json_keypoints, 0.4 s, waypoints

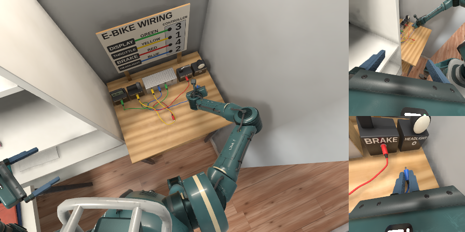R 557 -471 871, 60 -42 -68, -15 -90 42, 12. L 336 212 1252, 34 -75 -56, -94 -33 -13, 110. Base. Camera 159 -171 1836, 29 -10 -95, -37 -93 -1
{"right": {"points": [484.4, -420.7, 952.9, 559.2, -456.6, 864.8, 554.5, -485.0, 878.0]}, "left": {"points": [294.9, 302.4, 1319.5, 275.0, 190.8, 1243.5, 396.7, 233.6, 1260.1]}, "base": [0.0, 0.0, 0.000]}

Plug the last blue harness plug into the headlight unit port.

{"right": {"points": [487.2, -425.0, 952.3, 561.1, -466.4, 866.6, 557.9, -484.7, 875.1]}, "left": {"points": [295.2, 302.0, 1318.8, 275.1, 190.4, 1242.9, 396.9, 232.8, 1259.7]}, "base": [-0.1, -0.1, 0.000]}
